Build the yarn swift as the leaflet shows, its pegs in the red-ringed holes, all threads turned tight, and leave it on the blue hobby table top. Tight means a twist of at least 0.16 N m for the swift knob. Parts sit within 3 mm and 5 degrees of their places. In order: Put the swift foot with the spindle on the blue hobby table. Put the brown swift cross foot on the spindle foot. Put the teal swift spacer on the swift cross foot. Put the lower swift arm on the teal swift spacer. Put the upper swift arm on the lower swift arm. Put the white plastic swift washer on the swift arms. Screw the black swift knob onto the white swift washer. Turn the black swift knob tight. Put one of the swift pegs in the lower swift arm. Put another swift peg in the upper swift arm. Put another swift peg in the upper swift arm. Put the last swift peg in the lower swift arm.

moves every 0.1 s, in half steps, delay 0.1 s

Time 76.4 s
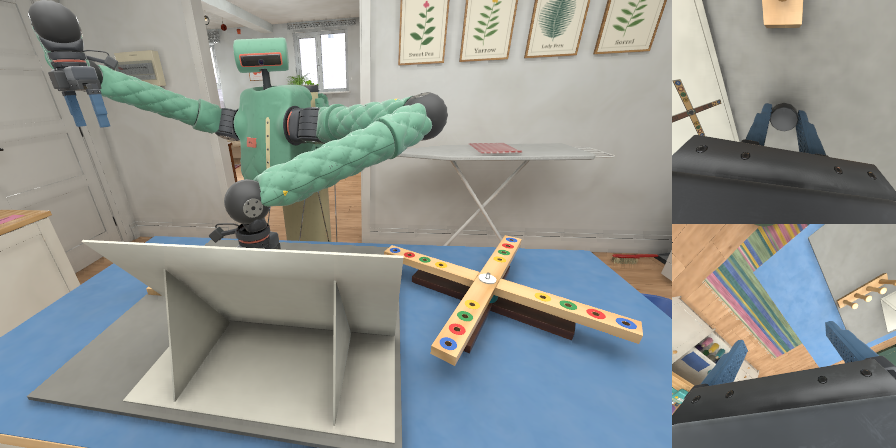C524 R347517455500600500587500450110e279481556 L457605395500600500540500592034e560522460

L599474495500482500500
L609476494500480500500
L613478495500480500500
L611480494502480498500e556518552
L611482492502480498500e554518554
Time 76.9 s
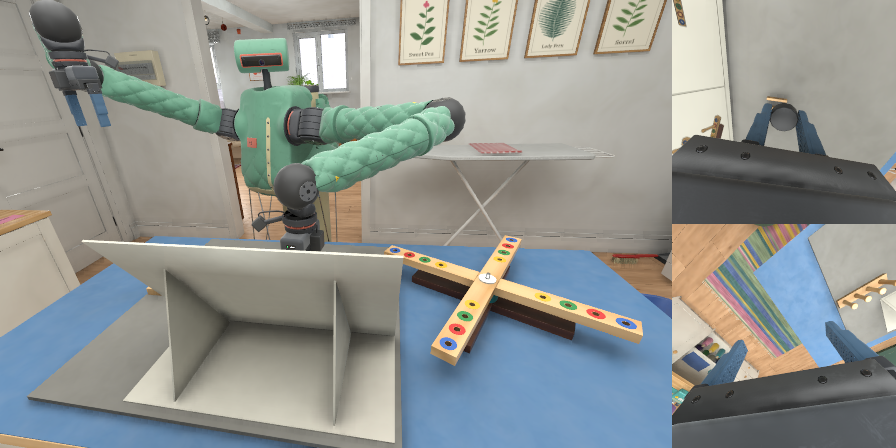C524 R348517455500600500587500450110e279481557 L486598393499600500522500598034e579527476

L613484492500480500500e550522554
L613486492500480500500
L615486493500478498500
L615488493500478498500
L611488492500480500500
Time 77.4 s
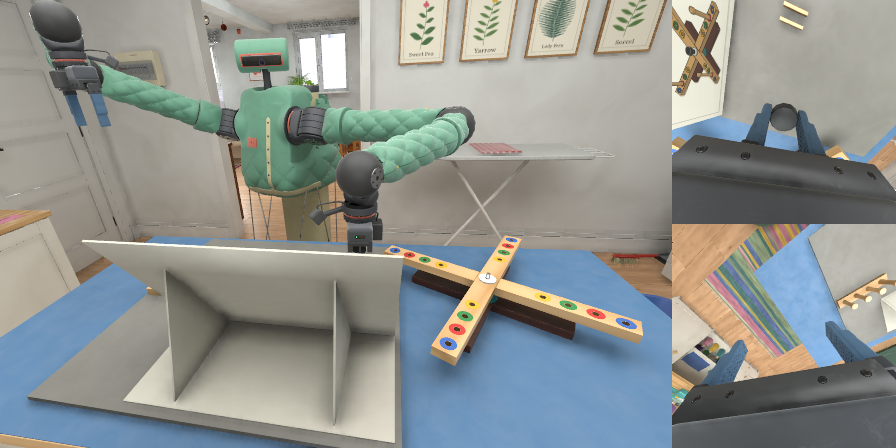C524 R348517455500600500587500450110e279481557 L517593391499600500503500600034e592535491

L611488492500480500500
L611490492500480498500
L611492492502480498500
L611492490502480500500
L613492490500480500500e517524535
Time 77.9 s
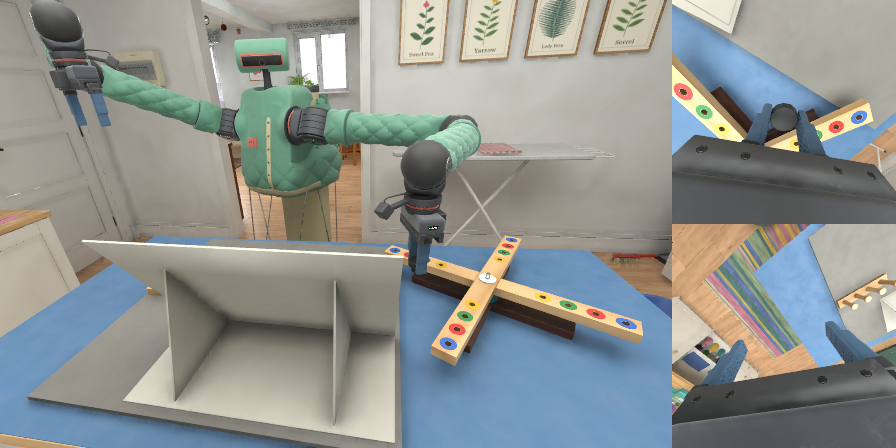C524 R348517456500600500587500450110e279481557 L544590390499600500485500599034e598540501

L611494490500480498500e516524531
L611498492500480498500
L607500492500480498500
L587506493500484498500
L561512493500488498500
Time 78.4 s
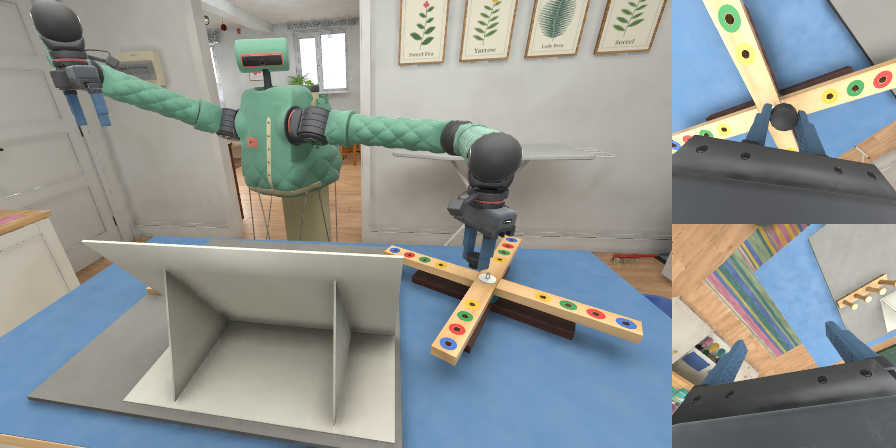C524 R348517456500600500587500450110e279481557 L573588388499600500468500595034e602545508

L533510494
L510506497500498500500
L500504496
hold
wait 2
L500506496
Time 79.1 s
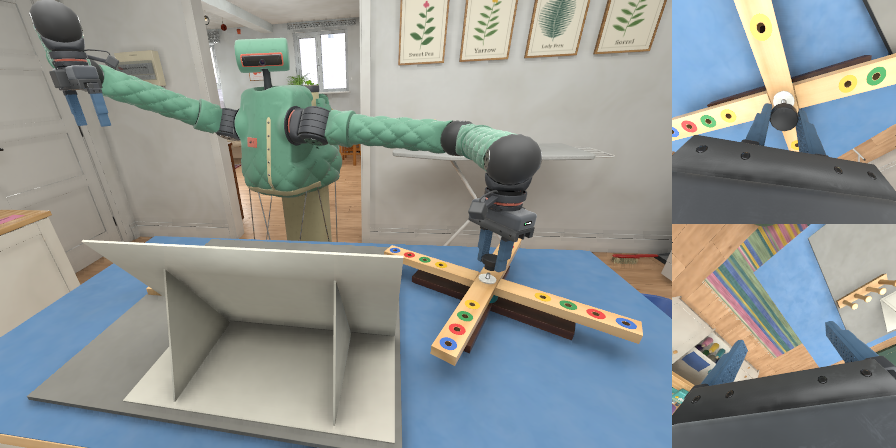C524 R348517456500600500587500450110e279481557 L578589388500600500464500593034e603545509

L498508496
hold
L500504496
hold
hold
L500514498
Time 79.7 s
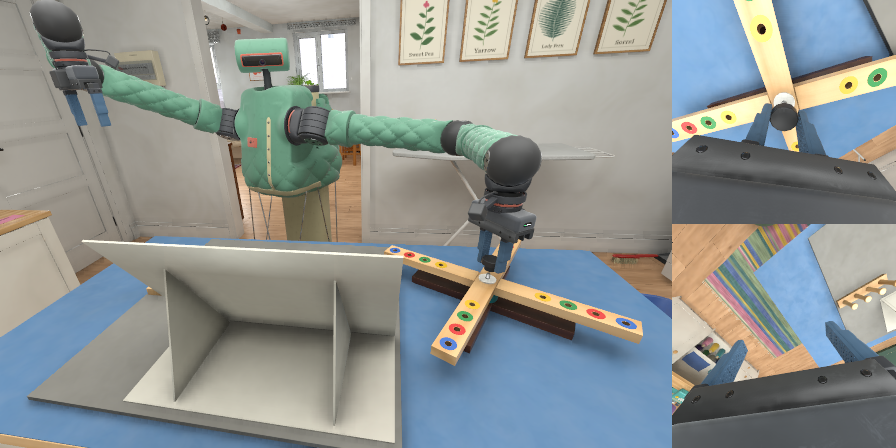C524 R348517456500600500587500450110e279481557 L578589387500600500464500593034e603545509

L500522498
L500524496
L500520496
L500516498
hold
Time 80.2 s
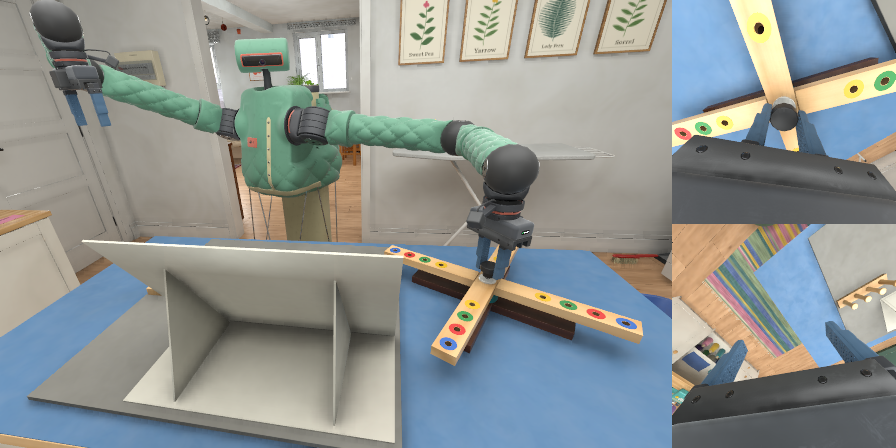C524 R348517456500600500587500450110e279481557 L578593387500600500464500593034e603545509

hold
L502508498500544500500e502510506
L502508498500588500500e502506504
L502508498500604500500e502502504
L502508498500604500500e502502504
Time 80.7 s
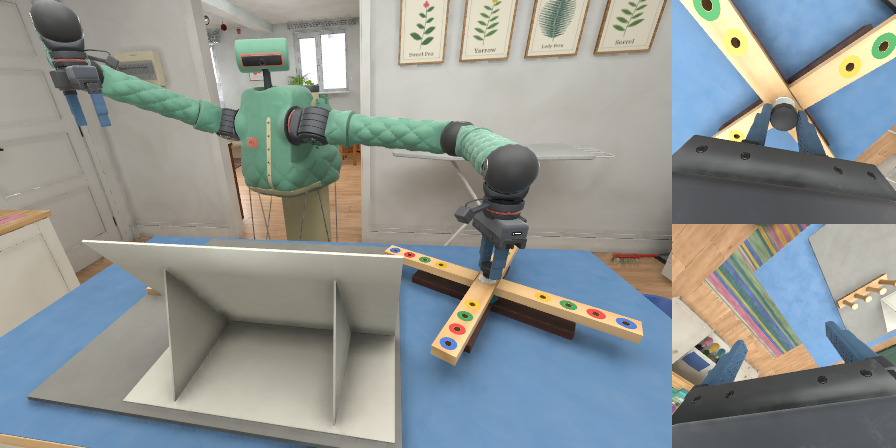C524 R348517456500600500587500450110e279481557 L578593387500600500503500600034e603546509

L502508498500608500500e502502504
L502508498500608500500e502502504
L500508498500606500500e502500504
L502508498500606500500e502500504
L502510498500606500500e502502504
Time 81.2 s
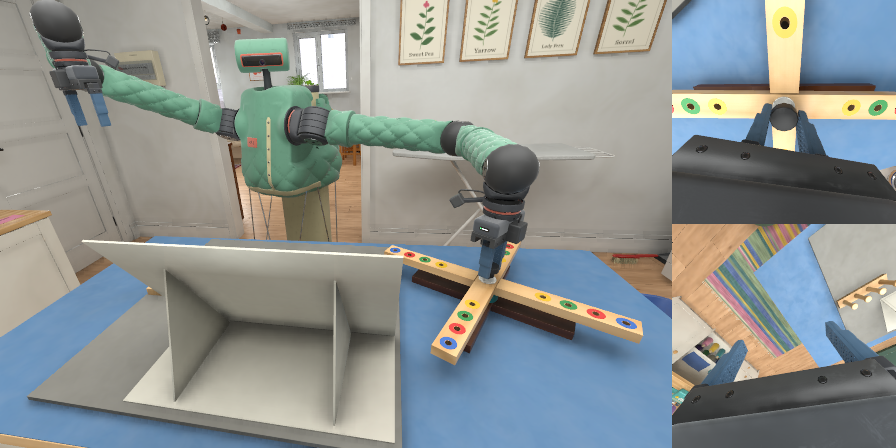C524 R348517456500600500587500450110e279481557 L578593387500600499585501553034e603546509

L502510498500606500500e502502504
L502510498500606498500e500504500
L502510498500606498500e502502504
L502510500500608500500e502502502
L502508500500606500500e502500502
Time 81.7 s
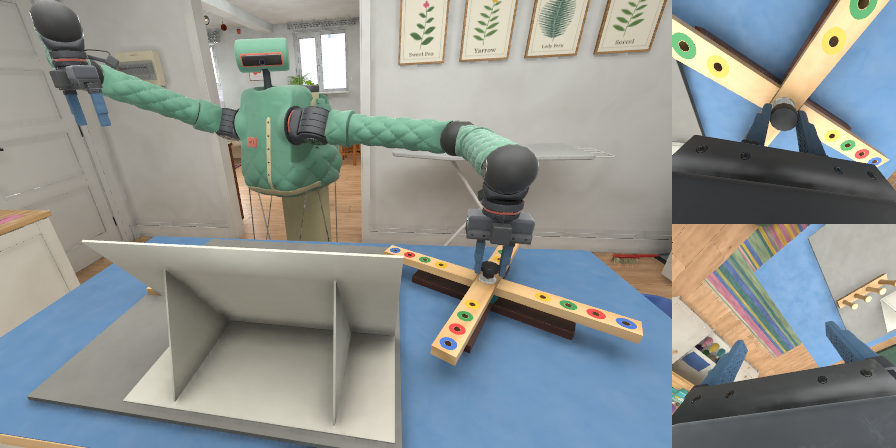C524 R348517456500600500587500450110e279481557 L578593387500600499591500459034e603546509

L502510498500606500500e502500504
L502510498500608498500e500504500
L504510498500604498500
L504510498500606500500
L504510498500608500500
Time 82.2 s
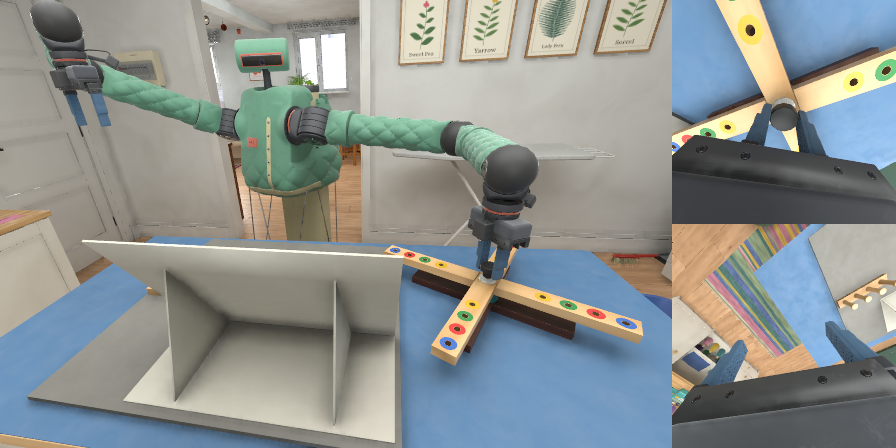C524 R348517456500600500587500450110e279481557 L578593387499600500518500402034e603546509

L504510498500608498500
L504510498500606498500e502506506
L504510498500606500500e502506504
L504510498500608500500e502504504
L504510498500604500500e502502504
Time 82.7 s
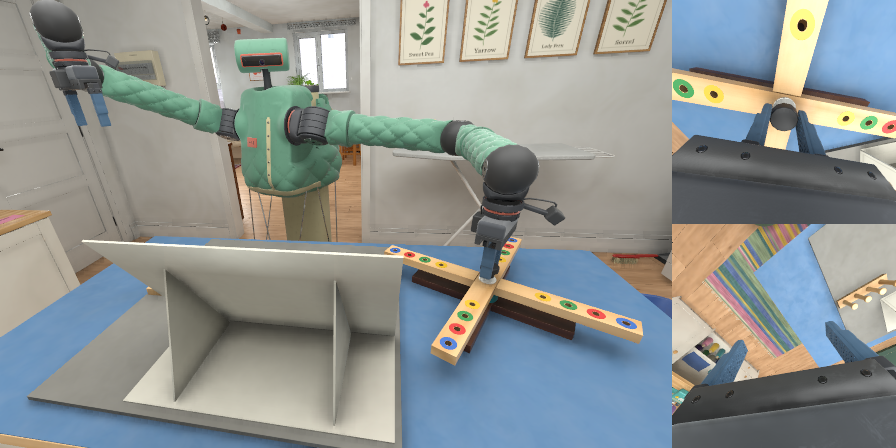C524 R348517456500600500587500450110e279481557 L578593387499600500422500438034e603545509

L502510496500608500500e502504506
L502510496500600500500
L502510496500562500500
hold
hold
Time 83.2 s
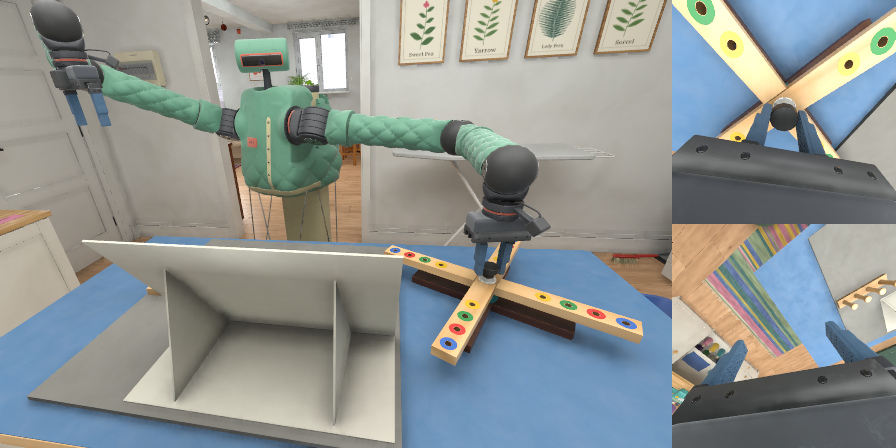C524 R348517456500600500587500450110e279481557 L578593387500600500400500500034e603545509

hold
L502510498500502500510
hold
hold
hold
L500500498500476500500
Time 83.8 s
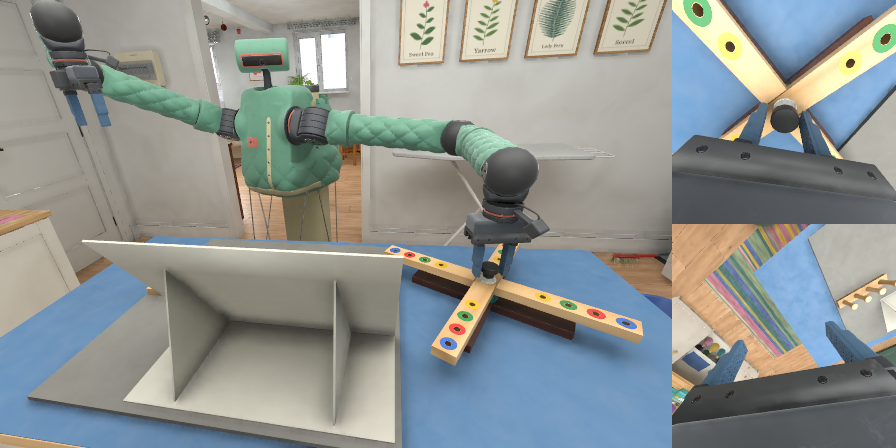C524 R348517455500600500587500450110e279481557 L578594387500600500400500501044e603545509

L500502498500432500500
L500504496500402500500
L500504496500394500500e500506502
L500504498500392500500
L502504498500392500500
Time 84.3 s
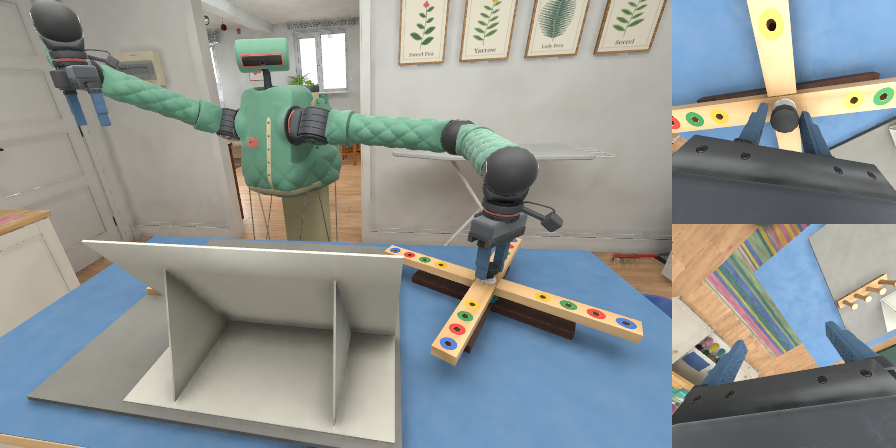C524 R348517456500600500587500450110e279481557 L578594387500600500425500434044e603545509

L502506498502392500500
L500504496500390500500e500506502
L500504496500392500500
L500504498500394500500
L500504498502392500500
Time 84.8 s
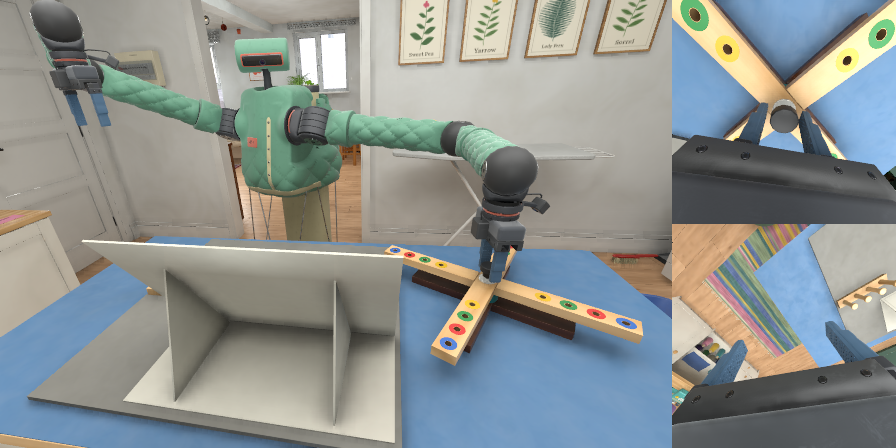C524 R348517456500600500587500450110e279481557 L578594387500600500515500401044e603545509

L502504498500392502500e502504504
L500504496500392500500
L500504498500390500500
L500504498502392500500e500502502
L502504498502392502500
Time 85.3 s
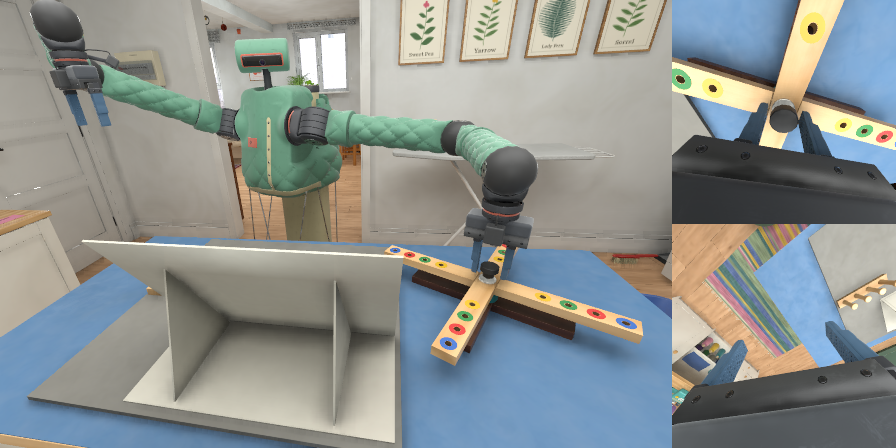C524 R348517456500600500587500450110e279481557 L578594387500600500587500451044e603545509

L500504496500392500500
L500506498500392500500e500506500
L500504496500394500500
L502504496500392500500
L502506498500394500500
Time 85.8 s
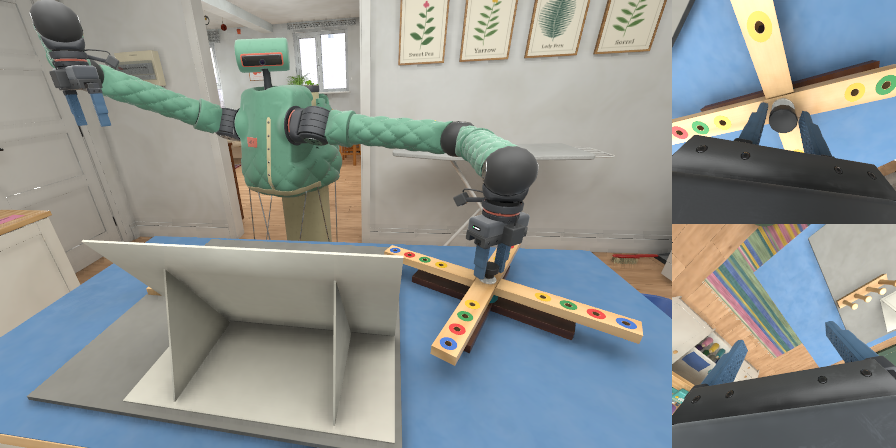C524 R348517456500600500587500450110e279481557 L578594387500600500588500548044e603546509

L500504498500390500500e500506500
L500504498500390502500
L500504496500392502500
L502504498502394500500
L500504498502392500500e500504502
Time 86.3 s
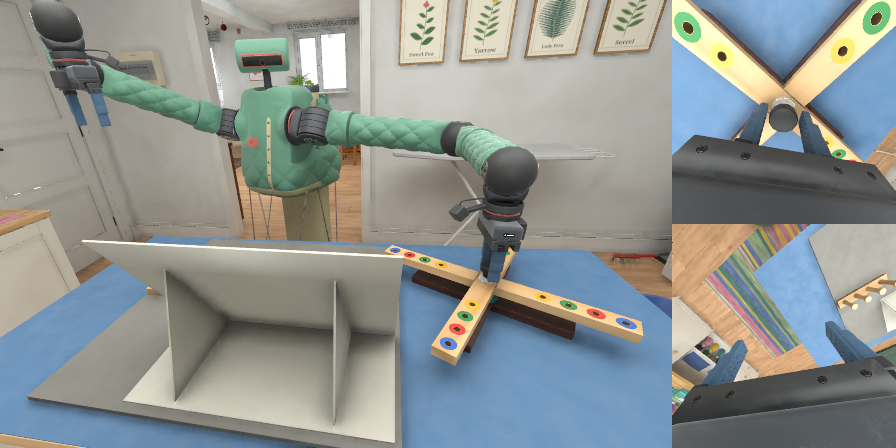C524 R348517456500600500587500450110e279481557 L578594387500600500497500600044e603545509

L500504498500416500500
L500504496500460500500
L502504498500488500500
hold
L500504498
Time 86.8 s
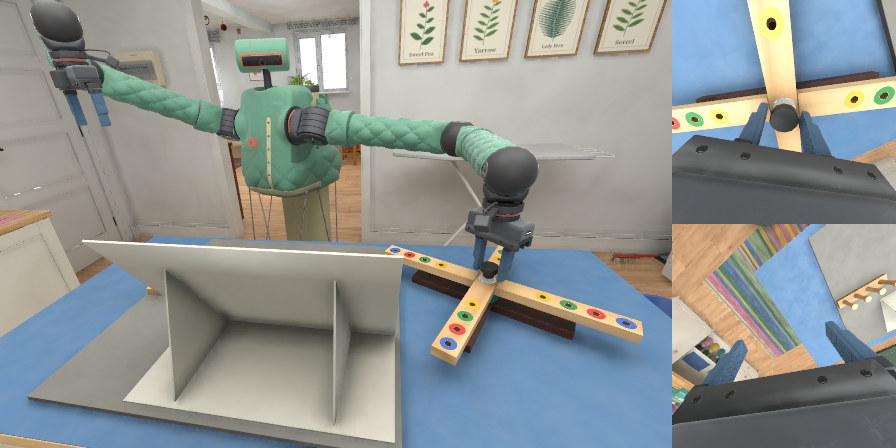C524 R348517456500600500587500450110e279481557 L578594388500600500450500587044e603546510

L500504496500500500460
L500504496500500500460
L500504498500500500461
hold
L500504498502526500500
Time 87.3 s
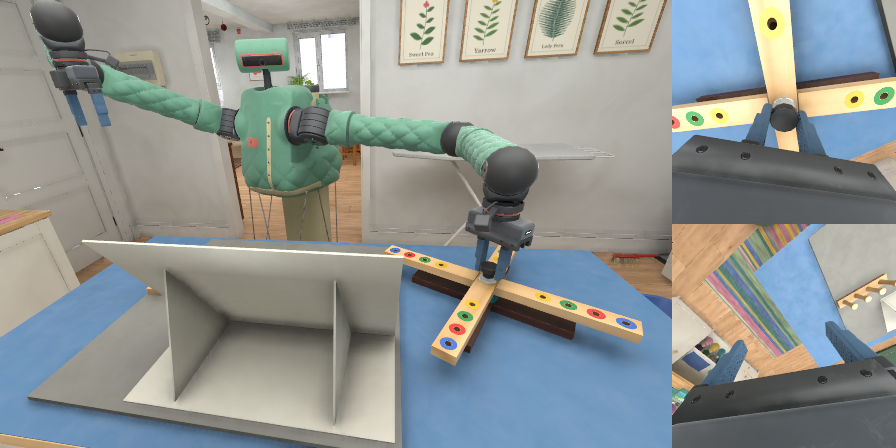C524 R348517456500600500587500450110e279481557 L578594387500600499450500587034e603546510

L500504498500568500500
L500504498500598500500
L500504498500608500500e500502500
L500504498500608500500
L500504498500610500500
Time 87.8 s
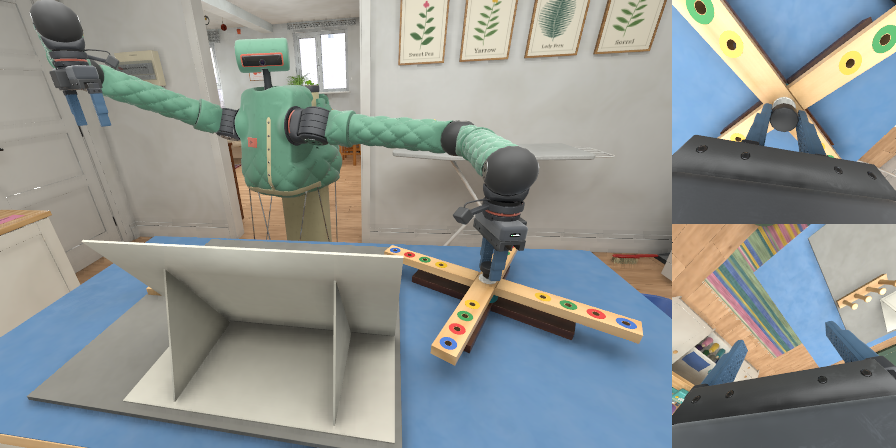C524 R348517456500600500587500450110e279481557 L578594387500600499520501598034e603546510

L500506498500608500500e500506502
L500506498500612500500
L500506500500610498500
L500506500500610498500
L500506500502608500500e500504502
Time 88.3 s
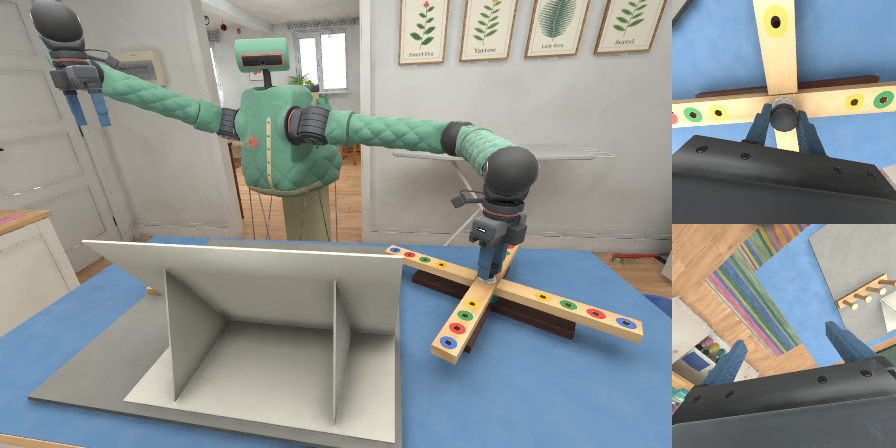C524 R348517456500600500587500450110e278481557 L578594387500600499594501535034e603545510

L502506500502610498500
L502506498502608498500
L502506498502606498500
L502506498500606500500e500504500
L502506498500608500500
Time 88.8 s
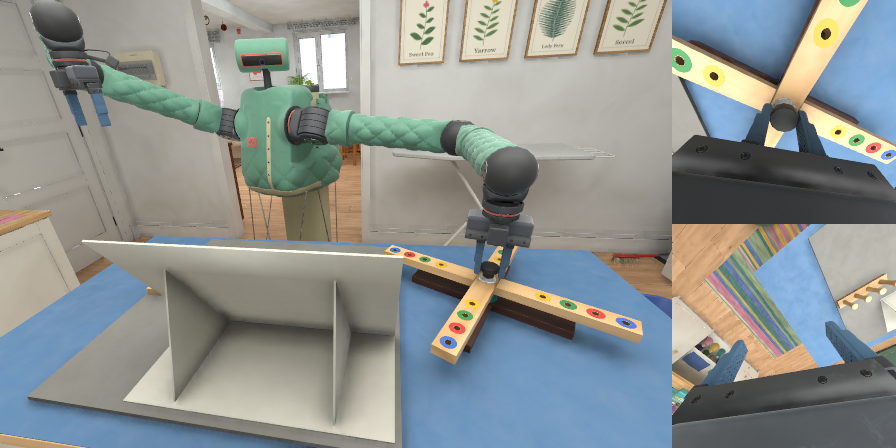C524 R347517456500600500587500450110e279481557 L578594387500600500585500447034e603545509

L504506498500608500500
L504506498500606500500
L504506498500608500500e500504500
L504506496500610498500
L504506496500610500500
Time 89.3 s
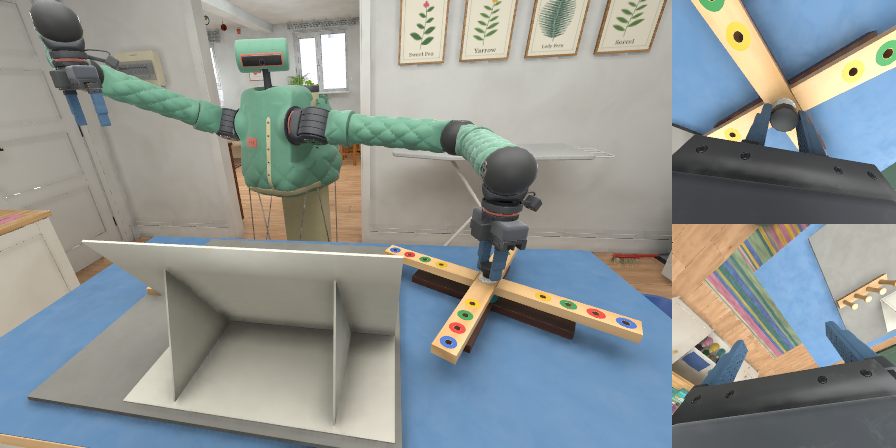C524 R347517456500600500587500450110e279481557 L578594387500600499491499400034e603545510

L502506496500608500500
L502506496500606500500e500506502
L502506496500606498500
L502506496500608500500
L502506496500608500500
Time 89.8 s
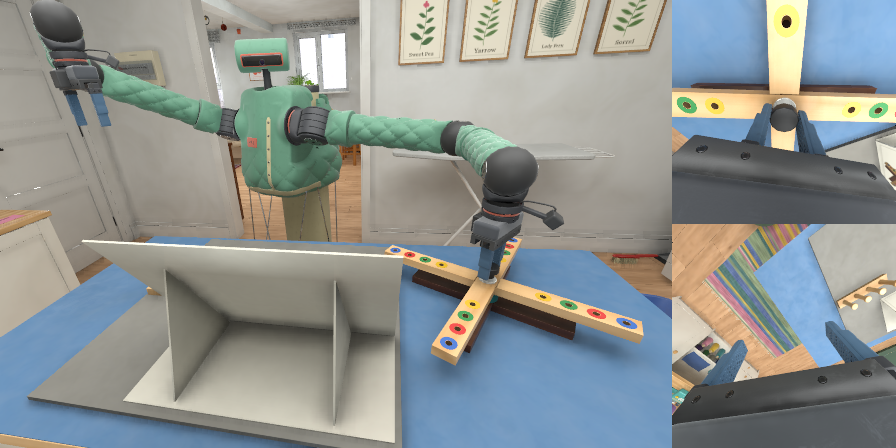C524 R348517456500600500587500450110e279481557 L578594388500600500416500445034e603545509

L502506496498584500500
L502506496500542500500
hold
hold
L502506496500500500510
